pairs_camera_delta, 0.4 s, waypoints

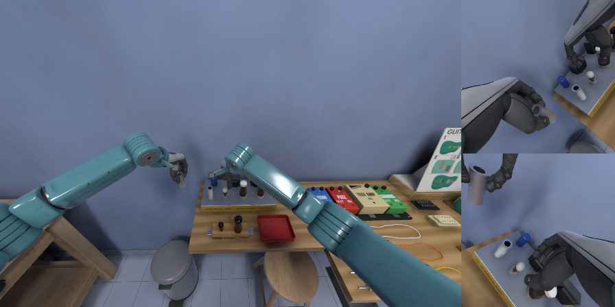R -12 117 636, 0 83 56, -23 -55 80, 38, tips 15 20 124, 24 73 125, 6 73 125. L -194 91 592, 0 82 57, -18 56 -80, 19, tips 15 -29 124, 24 -63 125, 7 -63 125. Base. Camera 608, 0 -82 -57

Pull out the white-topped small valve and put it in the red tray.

R: position x=-12 y=+17 z=+14 rotation rx=+0.3 ry=-0.1 rz=+0.2 grip=+1 thumb thumb_x=+0 thumb_y=+0 thumb_z=+0 index index_x=+0 index_y=+0 index_z=-1 middle middle_x=+0 middle_y=+0 middle_z=+0 | L: position x=-30 y=+0 z=-5 rotation rx=-0.1 ry=-0.1 rz=+0.1 grip=-15 thumb thumb_x=+0 thumb_y=-9 thumb_z=-3 index index_x=-1 index_y=+4 index_z=-1 middle middle_x=+0 middle_y=+5 middle_z=-2 | base forward=+0 left=+0 turn_left=+0.0
